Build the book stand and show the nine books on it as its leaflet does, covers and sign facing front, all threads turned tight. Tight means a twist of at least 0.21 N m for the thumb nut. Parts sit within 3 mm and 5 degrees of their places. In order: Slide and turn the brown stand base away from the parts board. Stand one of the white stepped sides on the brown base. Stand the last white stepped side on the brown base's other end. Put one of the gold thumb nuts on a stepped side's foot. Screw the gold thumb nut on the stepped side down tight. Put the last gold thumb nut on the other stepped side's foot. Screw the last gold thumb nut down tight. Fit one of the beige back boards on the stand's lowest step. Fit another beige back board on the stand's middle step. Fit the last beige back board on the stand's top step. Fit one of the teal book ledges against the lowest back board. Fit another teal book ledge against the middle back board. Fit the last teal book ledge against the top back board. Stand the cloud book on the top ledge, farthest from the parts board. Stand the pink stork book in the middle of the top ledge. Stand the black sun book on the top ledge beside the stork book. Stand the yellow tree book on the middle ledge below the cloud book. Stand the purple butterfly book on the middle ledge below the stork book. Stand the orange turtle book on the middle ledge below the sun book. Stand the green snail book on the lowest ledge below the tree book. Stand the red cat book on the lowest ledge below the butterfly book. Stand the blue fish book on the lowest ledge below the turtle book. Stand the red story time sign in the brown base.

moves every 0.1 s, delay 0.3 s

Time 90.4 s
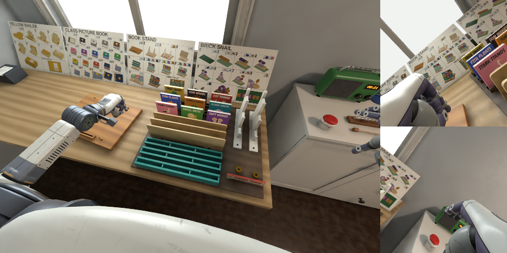C552 R627593321512585552519447583096t515488623i521606624m504606625r487607622l472604602e631583197 L424631379511591541477542412000t521456580i517454624m506456574r490460566l478461560e381601260 E514553

L479512550497484501500
L479513551497484500500
L478514551497484500500
L478515550497485500500
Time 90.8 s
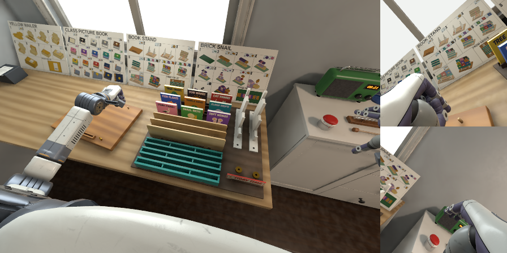C552 R627593321512585552519447583096t515488623i521606624m504606625r487607622l472604602e631583197 L415636398502593537496537407000t521456580i517454624m506456574r490460566l478461560e392608276 E514553

L481521545497486501500
L485526537497488501500
L491528523498492500500
L495524512
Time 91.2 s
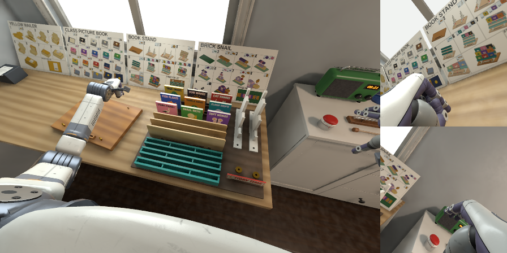C552 R627593321512585552519447583096t515488623i521606624m504606625r487607622l472604602e631583197 L405642418496594533516533407000t521456580i517454624m506456574r490460566l478461560e405609295 E514553

L498516503
hold
hold
hold
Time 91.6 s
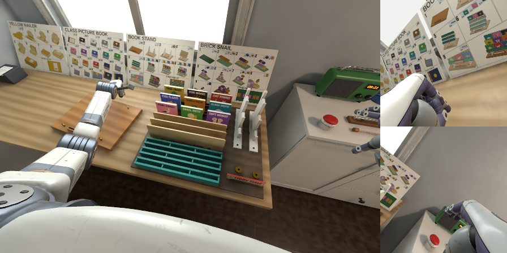C552 R627593321512585552519447583096t515488623i521606624m504606625r487607622l472604602e631583196 L402651426493595529525530408000t521456580i517454624m506456574r490460566l478461560e415605307 E514553

L496491499500499501500
L490482499500498501500
L476478497500496500500
L464484494500494500500
L455493493500493500500
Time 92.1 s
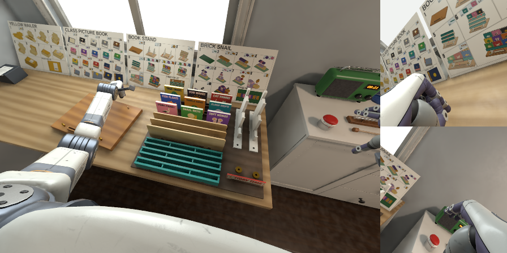C552 R627593321512585552519447583096t515488623i521606624m504606625r487607622l472604602e631583196 L401651426492595530525531408000t521456580i517454624m506456574r490460566l478461560e416605307 E514553

L458503494500493501500
L470511496500495501500
L484516498500497500500
L494512499500499500500
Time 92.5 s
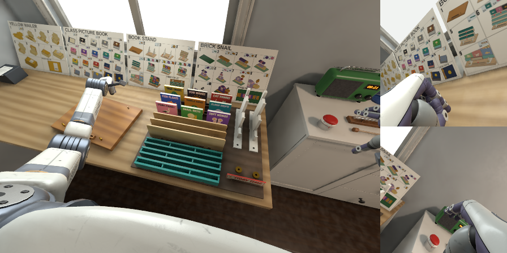C552 R627593321512585552519447583096t515488623i521606624m504606625r487607622l472604602e631583197 L389645424490595529531531410000t521456580i517454624m506456574r490460566l478461560e410603306 E514553

L499505500
hold
hold
L500500500
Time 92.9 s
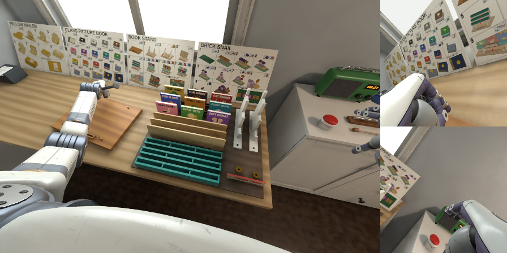C552 R627593321512585552519447583096t515488623i521606624m504606625r487607622l472604602e631583196 L380650423488595529536531412000t521456580i517454624m506456574r490460566l478461560e410602307 E514553

L500505500
L500514499
L499520497
L498520494
